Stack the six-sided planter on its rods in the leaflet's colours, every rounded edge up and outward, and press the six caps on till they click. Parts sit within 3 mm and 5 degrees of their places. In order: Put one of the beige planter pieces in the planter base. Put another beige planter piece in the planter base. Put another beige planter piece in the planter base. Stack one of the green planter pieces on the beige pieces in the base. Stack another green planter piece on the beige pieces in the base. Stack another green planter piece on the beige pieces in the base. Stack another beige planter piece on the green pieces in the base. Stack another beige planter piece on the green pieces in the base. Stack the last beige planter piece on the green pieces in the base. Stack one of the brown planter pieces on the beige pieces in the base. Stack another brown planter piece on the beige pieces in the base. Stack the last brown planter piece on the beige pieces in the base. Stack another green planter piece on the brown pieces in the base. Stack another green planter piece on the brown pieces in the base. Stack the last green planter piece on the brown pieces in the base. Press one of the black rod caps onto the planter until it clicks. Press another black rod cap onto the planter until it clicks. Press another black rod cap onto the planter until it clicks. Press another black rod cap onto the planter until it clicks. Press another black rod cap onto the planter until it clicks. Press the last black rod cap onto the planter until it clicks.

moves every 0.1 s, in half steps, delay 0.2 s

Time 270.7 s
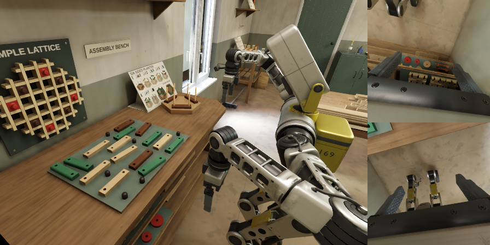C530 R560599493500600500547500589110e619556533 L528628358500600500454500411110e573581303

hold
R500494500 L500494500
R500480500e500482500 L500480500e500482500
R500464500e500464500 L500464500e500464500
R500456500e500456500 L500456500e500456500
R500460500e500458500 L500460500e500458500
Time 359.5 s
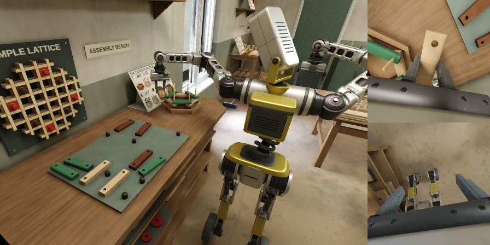C530 R677588521500600500589500454110e717545462 L466613547500600499405500468035e537564559

L535496607503478500500
L528498584501484498500
L519500559500490500500
L509500530502494501500
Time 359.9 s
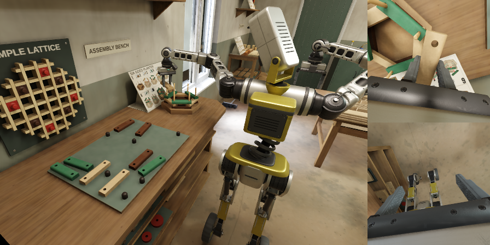C530 R677588521500600500589500454110e717545462 L474612572500600500413500450035e545566561

hold
hold
hold
L500500500
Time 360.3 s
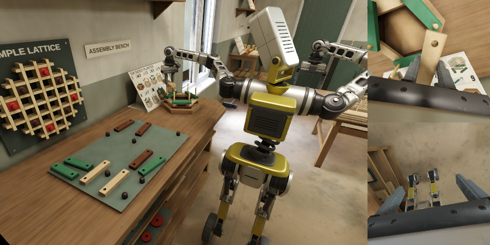C530 R677588521500600500589500454110e717545462 L477612580500600500416499446035e546567562

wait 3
L507512488
L514522476
L515522478
L512518484
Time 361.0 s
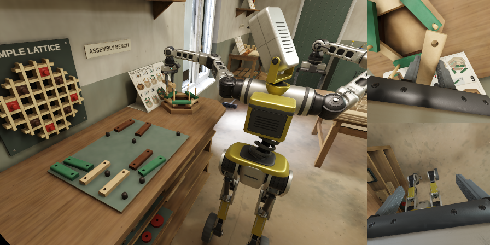C530 R677588521500600500589500454110e717545462 L477613579500600500416500446035e547567562

L505518491
L500516497
L500514500
L500512500
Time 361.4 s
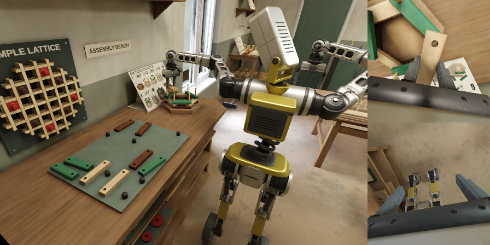C530 R677588521500600500589500454110e717545462 L480618575500600500416500446035e551569563

L500510500
L500510500
L500506500
hold
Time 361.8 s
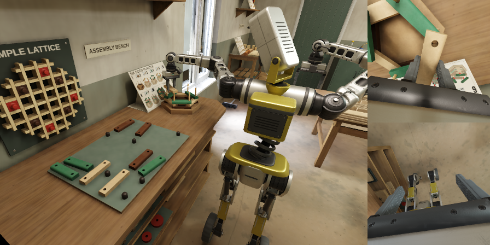C530 R677588521500600500589500454110e717545462 L480620575500600500416500446035e551570563

hold
L500516500
L500532500
L499542502
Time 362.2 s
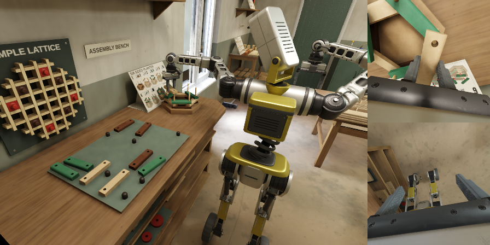C530 R677588521500600500589500454110e717545462 L480621575500600500416500446035e551571563

L500544500
L500540500
L500534500
L500524500
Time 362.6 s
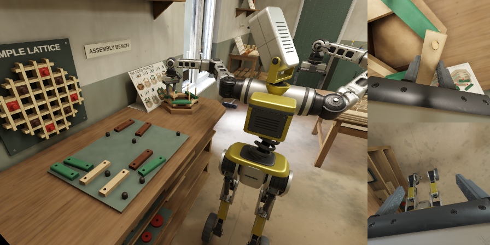C530 R677588521500600500589500454110e717545462 L480630575500600500416500446035e551575564

L500516500500500500513
L500508500
hold
hold
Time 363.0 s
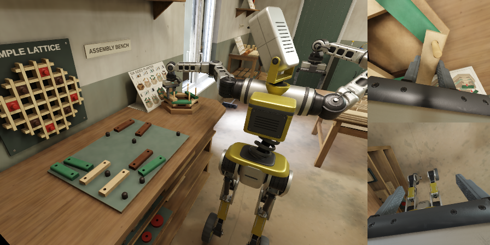C530 R677588521500600500589500454110e717545462 L480635575500600500416500446037e551577564

L500500500
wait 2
L500470500
L498436499
L496408492
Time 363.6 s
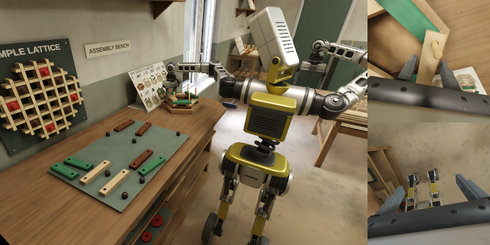C530 R677588521500600500589500454110e717545462 L480635575500600500416500446048e551577564

L490400477500502500500
L476432440500508500500
L463476402500516500500
L456504385500520500500
